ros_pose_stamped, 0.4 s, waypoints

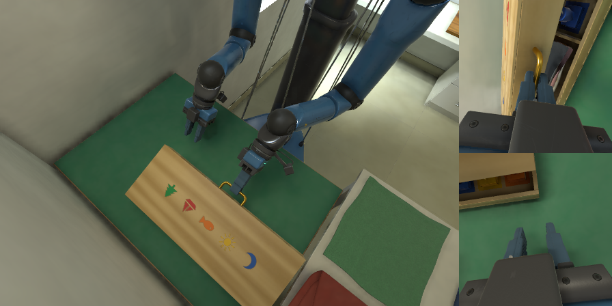R 474 -114 102, 44 0 -90, 3 -100 1, 32. L 544 124 145, 77 0 -64, -64 0 -77, 8. Base. Camera 757 222 804, -39 -25 -89, -63 78 6
right_pose: {position: {x: 0.4741, y: -0.1138, z: 0.1021}, orientation: {x: 0.974, y: 0.016, z: 0.226, w: 0.001}}
right_gripper: {position: 0.0317}
left_pose: {position: {x: 0.5438, y: 0.1236, z: 0.1455}, orientation: {x: -0.640, y: 0.640, z: -0.302, w: 0.300}}
left_gripper: {position: 0.0080}
base: {forward: 0.0000, left: 0.0000, turn_left: 0.000}

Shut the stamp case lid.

right_pose: {position: {x: 0.4745, y: -0.1146, z: 0.1017}, orientation: {x: 0.975, y: 0.015, z: 0.221, w: -0.001}}
left_pose: {position: {x: 0.5234, y: 0.1203, z: 0.0912}, orientation: {x: -0.631, y: 0.633, z: -0.322, w: 0.312}}
left_gripper: {position: 0.0056}
base: {forward: 0.0001, left: 0.0000, turn_left: 0.000}
